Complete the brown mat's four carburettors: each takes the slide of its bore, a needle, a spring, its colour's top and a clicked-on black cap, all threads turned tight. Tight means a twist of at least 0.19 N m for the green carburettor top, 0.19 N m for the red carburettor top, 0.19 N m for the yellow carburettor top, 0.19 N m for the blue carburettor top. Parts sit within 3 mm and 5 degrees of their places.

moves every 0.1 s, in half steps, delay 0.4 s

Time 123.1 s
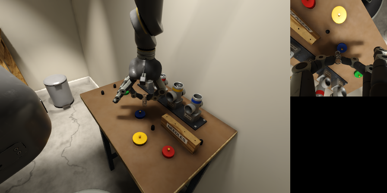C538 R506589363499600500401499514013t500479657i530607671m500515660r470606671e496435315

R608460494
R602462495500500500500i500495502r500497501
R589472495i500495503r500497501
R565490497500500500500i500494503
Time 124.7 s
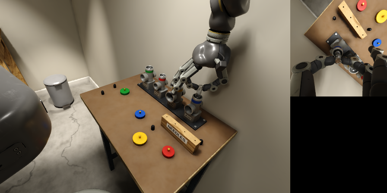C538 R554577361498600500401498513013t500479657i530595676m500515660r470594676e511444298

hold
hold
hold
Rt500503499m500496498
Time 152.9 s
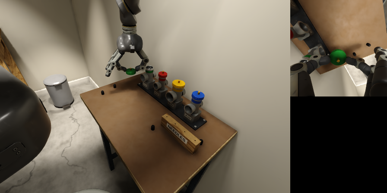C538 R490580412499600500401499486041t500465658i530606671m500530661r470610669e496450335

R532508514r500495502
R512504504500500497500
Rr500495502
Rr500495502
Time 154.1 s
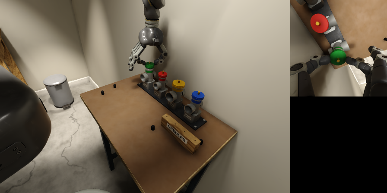C538 R509580420499600501401499486041t500465659i530595676m500529661r470595676e501458337

hold
Rt500504498m500493498
Rt500500501m500499500
Rt500499502m500501500
Rt500497505m500503500
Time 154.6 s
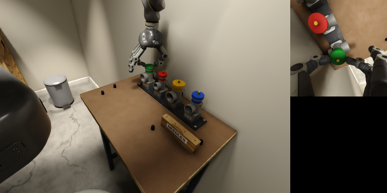C538 R509582420499600501401499486041t500465659i530595676m500529660r470595676e501459337

Rt500496507m500505500
Rt500496507m500505500
Rt500495505
Rt500498503i500502499m500502501r500502499
Rt500501496i500515492m500503504r500515492
Ri500517491r500520489
Ri500516490r500520488
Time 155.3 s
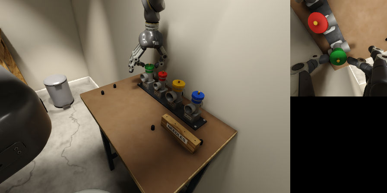C538 R509582421499600501401499486050t500461666i530595676m500534660r470595676e501459337

Ri500515489r500516488
R500492500i500513490r500511491
R500480500t500499499i500510492r500508494
R500468500t500499500
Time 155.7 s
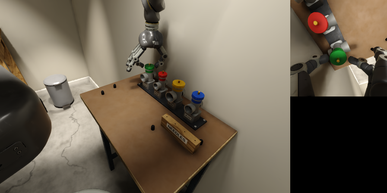C538 R509582421499600501401499486053t500461664i530609669m500537664r470610668e501459337

R500462500i500502498
R501468498i500502499
hold
R500498500
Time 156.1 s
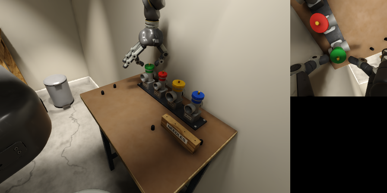C538 R509578421499600501401499485053t500461662i530623658m500537664r470624657e500457336

hold
hold
Rt500498502i500498501m500502502r500499501
Rt500486510i500490507m500514509r500491507
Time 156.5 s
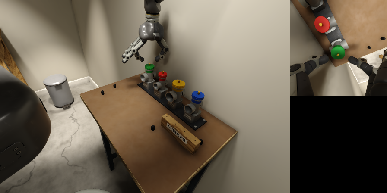C538 R509574420499600501401499486054t500460663i530625657m500537664r470624657e500455335

Rt500468515i500479515m500533515r500479515
Rt500458512i500472517m500545511r500476516
Rt500465506i500475514m500539504r500474514
Rt500478500i500484508m500522499
Rt500491499r500490504
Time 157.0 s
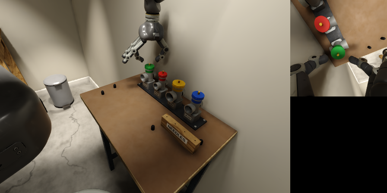C538 R509574420499600501401499486061t500457665i530621659m500541667r470623659e500455335

Rt500493498
Ri500499501
hold
R500498500t500509499i500490500m500491500r500491500
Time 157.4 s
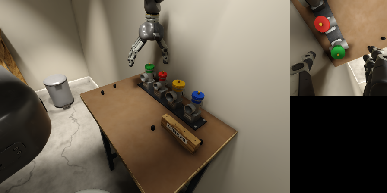C538 R509574420499600501401499486151t500415678i530593676m500589678r470594677e500455335

R500496500499498502500t500512500i500487500m500487500r500487500
R500494500499496502500t500512500i500489500m500488500r500488500
R500494500498496499500t500509500i500489500m500489500r500489500
R500492500498494499500t500507500i500489500m500488500r500488500
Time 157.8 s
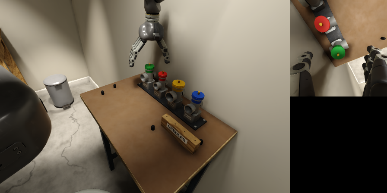C538 R509574421499600501401499486152t500408676i530591678m500591678r470591678e500455335

R500492500497494500500t500506500i500489500m500488500r500488500
R500492500497494500500t500506500i500489500m500488500r500488500
R500494500498494499500t500507500i500489500m500488500r500488500
R502494501498492499500t500507500i500489500m500488500r500488500
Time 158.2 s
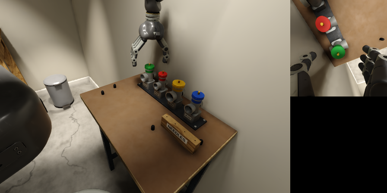C538 R509573420498600500401499483132t500421676i530577678m500576678r470576678e499455335

R502492501497492500500t500508500i500489500m500488500r500488500
R502494501497494500500t500509499i500488500m500488500r500488500
R500500500498494499500t500510500i500488500m500488500r500488500
R498504499498494499500t500511500i500488500m500495500r500495500
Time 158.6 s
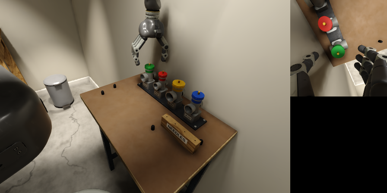C538 R509571421499600499402499479110t500428676i530563678m500561678r470562678e499454335

R500504500t500511500i500495500m500495500r500495500
R502506501497498500500t500511500i500495500m500496500r500496500
R501506498497496500500t500510500
R500514500500496500500t500506500i500499500m500499500r500499500
